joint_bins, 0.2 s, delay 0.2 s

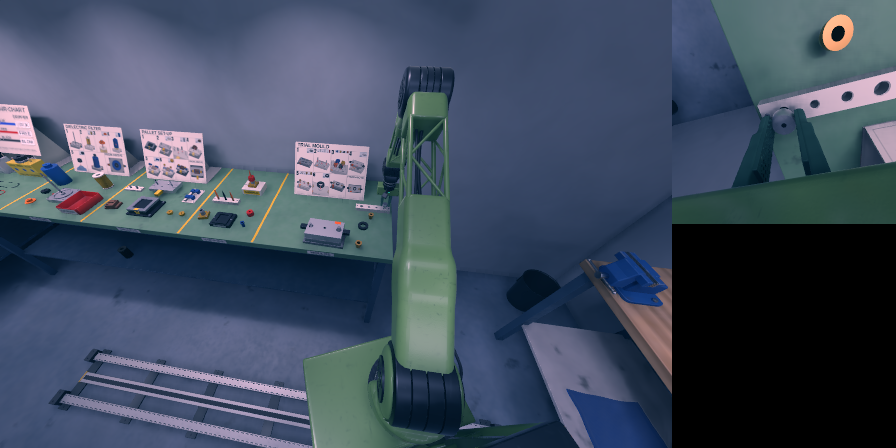R joints 21 56 96 0 28 1, 860 -303 40, 0 0 -100, 38 93 0, 27. Torso joints 816. Base. Camera 18 176 858, 67 -16 -72, -23 -97 0

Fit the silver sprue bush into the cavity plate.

122 115 136 128 133 134 0 128 128 128 128
